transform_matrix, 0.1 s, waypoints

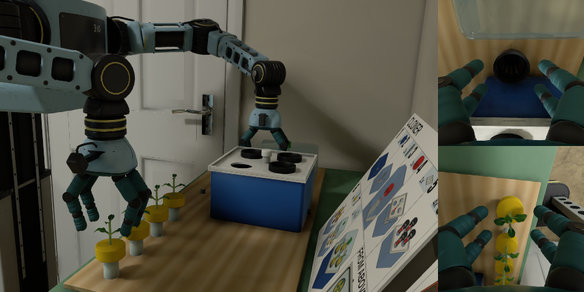R 296 -292 964, 0 0 -100, -100 4 0, 56, tips 19 -36 131, 19 36 131, -19 35 131, -19 -35 131. L 508 197 955, 0 0 -100, 99 -17 0, 68, tips 19 42 131, 19 -42 131, -19 -41 131, -19 42 131. Base. Camera 554 -832 1219, -16 96 -22, 99 17 3
right matrix: -0.043 -0.999 -0.003 0.296 -0.999 0.043 -0.004 -0.292 0.004 0.003 -1.000 0.964; gripper: 0.056; thumb: 0.019 -0.036 0.131; index: 0.019 0.036 0.131; middle: -0.019 0.035 0.131; ring: -0.019 -0.035 0.131
left matrix: 0.170 0.985 -0.003 0.508 0.985 -0.170 -0.001 0.197 -0.001 -0.002 -1.000 0.955; gripper: 0.068; thumb: 0.019 0.042 0.131; index: 0.019 -0.042 0.131; middle: -0.019 -0.041 0.131; ring: -0.019 0.042 0.131
base: 0.000 0.000 0.000

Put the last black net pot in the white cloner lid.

right matrix: -0.043 -0.999 -0.003 0.296 -0.999 0.043 -0.004 -0.293 0.004 0.003 -1.000 0.964; thumb: 0.019 -0.037 0.131; index: 0.019 0.036 0.130
left matrix: 0.170 0.985 -0.003 0.508 0.985 -0.170 0.002 0.197 0.001 -0.003 -1.000 0.949; gripper: 0.062; thumb: 0.019 0.038 0.131; index: 0.019 -0.037 0.131; middle: -0.019 -0.036 0.131; ring: -0.019 0.037 0.131
base: 0.000 0.000 -0.001
